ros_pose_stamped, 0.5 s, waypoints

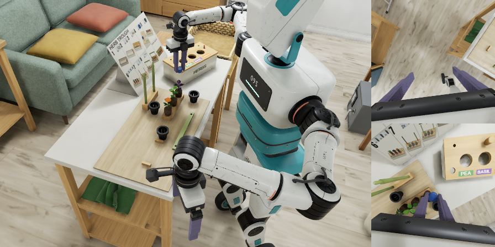R 248 -502 969, 0 1 -100, -98 -21 0, 28. L 504 327 1088, 0 0 -100, 0 -100 0, 128. Base. Camera 673 738 1874, -25 -67 -70, -95 32 4
right_pose: {position: {x: 0.2478, y: -0.5024, z: 0.9686}, orientation: {x: -0.777, y: 0.629, z: 0.002, w: 0.004}}
right_gripper: {position: 0.0281}
left_pose: {position: {x: 0.5044, y: 0.3268, z: 1.0883}, orientation: {x: 1.000, y: 0.000, z: 0.000, w: 0.000}}
left_gripper: {position: 0.1280}
base: {forward: 0.0000, left: 0.0000, turn_left: 0.000}

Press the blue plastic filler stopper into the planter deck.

right_pose: {position: {x: 0.2098, y: -0.5997, z: 0.9522}, orientation: {x: -0.777, y: 0.629, z: 0.001, w: 0.001}}
right_gripper: {position: 0.0000}
left_pose: {position: {x: 0.5045, y: 0.3270, z: 1.0880}, orientation: {x: 1.000, y: 0.001, z: 0.000, w: 0.000}}
base: {forward: -0.0002, left: 0.0000, turn_left: 0.000}
